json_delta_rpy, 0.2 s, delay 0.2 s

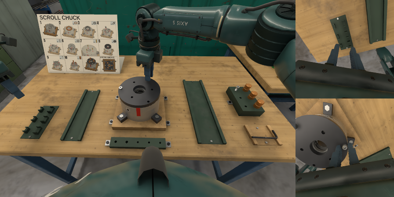R 540 9 1002, 0 -1 -100, 93 -37 0, 18. L 409 443 1027, 1 0 -100, -49 -87 -1, 29. Base. Head 2 47. Camera 109 2 1331, 68 2 -73, 3 -100 0

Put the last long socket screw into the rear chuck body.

{"right": {"position": {"x": 0.0, "y": -0.3, "z": 5.5}, "grip": 0.21}}
